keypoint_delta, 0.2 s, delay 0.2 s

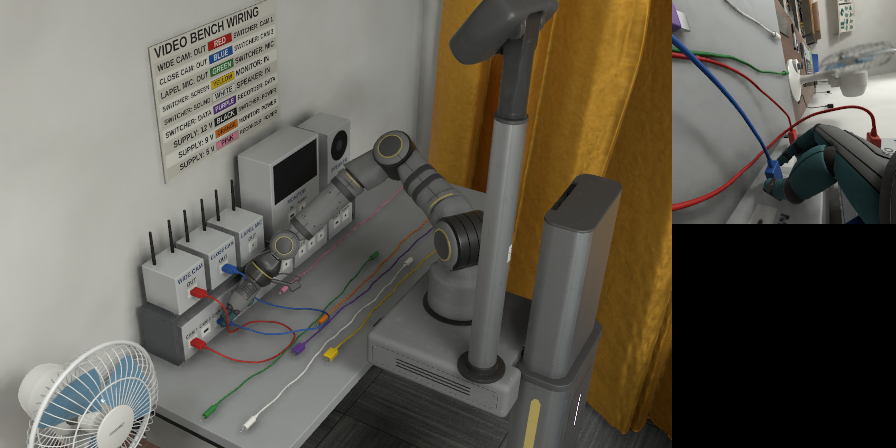R -243 1127 1442, -49 85 21, -46 -4 -89, 13, tips 13 21 105, 13 55 106, 5 38 53. Base. Camera 1174, 0 52 85, 100 0 0

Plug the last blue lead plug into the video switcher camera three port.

R522463486505503504499502495t500496500i499506499m500499508 B500500500
